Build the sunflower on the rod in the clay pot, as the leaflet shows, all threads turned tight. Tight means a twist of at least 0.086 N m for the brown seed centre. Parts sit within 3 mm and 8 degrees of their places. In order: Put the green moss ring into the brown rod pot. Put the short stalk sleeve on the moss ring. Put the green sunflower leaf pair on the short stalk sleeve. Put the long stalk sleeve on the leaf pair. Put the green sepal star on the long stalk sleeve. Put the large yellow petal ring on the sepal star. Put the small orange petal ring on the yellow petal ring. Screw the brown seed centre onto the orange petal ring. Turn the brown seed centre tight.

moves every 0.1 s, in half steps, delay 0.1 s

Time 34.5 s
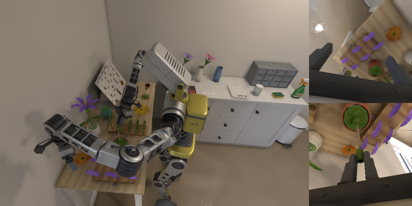C541 R454691417469591474564499423015e485625501 L416671351500600500455500589110e483631327

R489514490
R497512497
R500514500
R500514500
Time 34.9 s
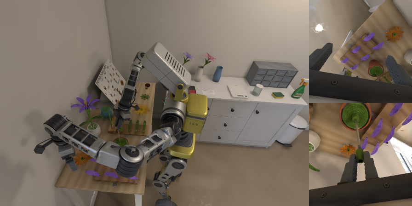C541 R452694415469591474564500423015e483627498 L416671351500600500455500589110e483631327

R500510500
hold
hold
hold
R500518500
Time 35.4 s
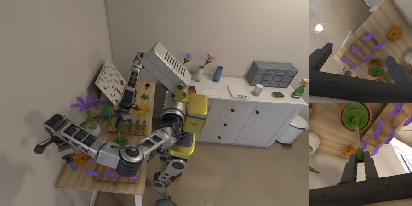C541 R452695415469591473564499423015e483628498 L416671351500600500455500589110e483631327

R500538500e495508489
R500556500
R500566500
R500572500
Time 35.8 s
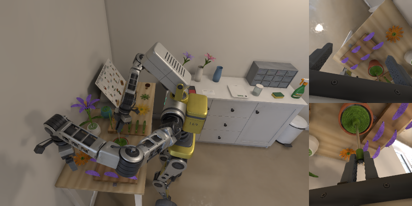C541 R451702415468591474564500423015e482630497 L416671351500600500455500589110e483631327

R500570500
R500570500
R500568500
R500554500
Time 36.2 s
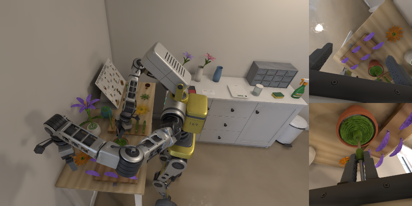C541 R451718415469591474564500423015e479637494 L416671351500600500455500589110e483631327

R500538500
R500520500
hold
hold
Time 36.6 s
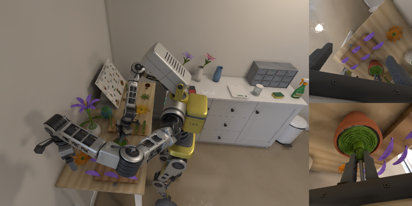C541 R452727415469591473564499423015e477642492 L416671351500600500455500589110e483631327

hold
R500500500500500500519
hold
hold
hold
